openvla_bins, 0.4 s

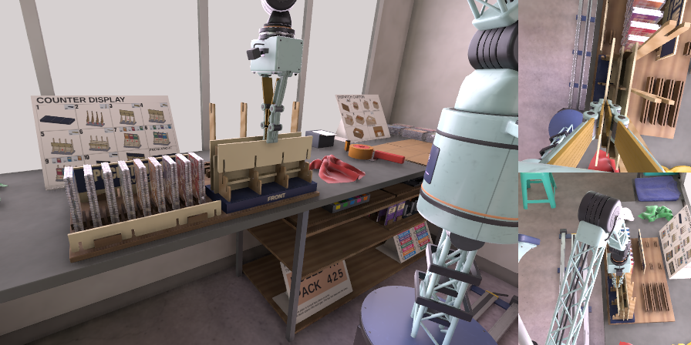R 32 -106 751, -5 94 33, -54 -30 78, 4. Base. Camera 354, 4 -94 -34

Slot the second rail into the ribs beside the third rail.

128 128 130 128 128 128 0 128 128 128
